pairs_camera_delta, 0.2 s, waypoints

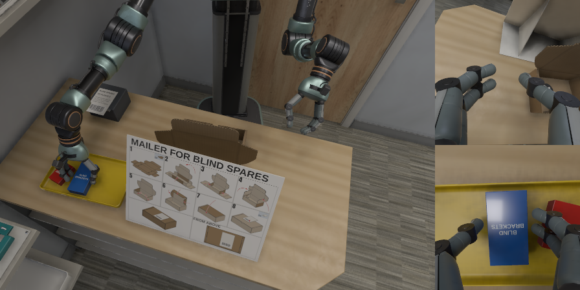R -445 107 955, -9 79 60, -98 -19 11, 67, tips 0 -42 145, 12 41 147, -12 41 146. L 241 -57 877, -37 91 16, -93 -36 -11, 31, tips 0 24 145, 12 -24 146, -12 -23 147. Base. Camera 905, 1 -53 -84

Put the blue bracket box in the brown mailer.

R: position x=+0 y=+3 z=+4 rotation rx=-0.2 ry=-0.1 rz=+0.2 grip=-1 thumb thumb_x=+0 thumb_y=+0 thumb_z=+0 index index_x=+0 index_y=+0 index_z=+0 middle middle_x=+0 middle_y=+0 middle_z=+0 | L: position x=+0 y=+0 z=+0 grip=-1 thumb thumb_x=+0 thumb_y=-1 thumb_z=+0 index index_x=+0 index_y=+0 index_z=+0 middle middle_x=+0 middle_y=+1 middle_z=+0
